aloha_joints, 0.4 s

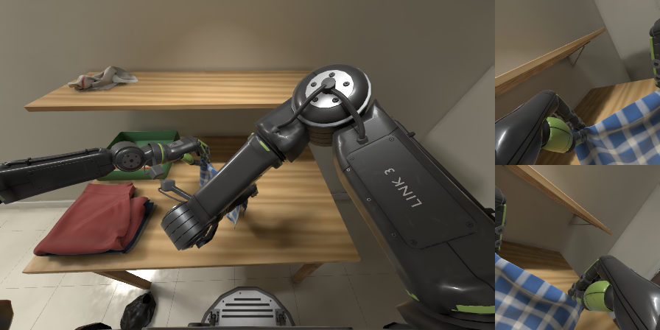R joints 111 -16 -115 110 -108 115 -16, 396 20 205, 46 -20 -87, 65 -59 48, 0, tips 12 46 124, 22 47 125, 3 55 125, -12 47 122, -28 49 109. L joints 95 63 -110 111 101 -10 -6, 509 144 203, 23 -43 -87, -65 59 -47, 0, tips 14 -36 125, 20 -50 125, 5 -53 124, -12 -47 121, -28 -49 109. Torso joints 393. Base. Head 0 46. Camera 103 3 603, 70 0 -72, 0 -100 0
[1.664, 1.105, -1.917, 1.939, 1.758, -0.169, -0.101, 0.00, 0.014, -0.036, 0.125, 0.020, -0.050, 0.125, 0.005, -0.053, 0.124, -0.012, -0.047, 0.121, -0.028, -0.049, 0.109, 1.932, -0.274, -2.015, 1.926, -1.878, 2.010, -0.277, 0.00, 0.012, 0.046, 0.124, 0.022, 0.047, 0.125, 0.003, 0.055, 0.125, -0.012, 0.047, 0.122, -0.028, 0.049, 0.109, 0.393, 0.000, 0.000, 0.000, -0.001, 0.800]

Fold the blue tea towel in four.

[1.667, 1.139, -1.937, 1.974, 1.297, -0.117, 0.351, 0.00, 0.019, -0.068, 0.112, 0.019, -0.033, 0.118, 0.005, -0.049, 0.122, -0.012, -0.048, 0.121, -0.028, -0.050, 0.109, 1.932, -0.277, -2.032, 1.926, -1.947, 2.010, -0.315, 0.00, 0.019, 0.074, 0.110, 0.019, 0.031, 0.117, 0.004, 0.046, 0.121, -0.012, 0.048, 0.122, -0.028, 0.048, 0.109, 0.394, 0.000, 0.000, 0.000, -0.001, 0.801]
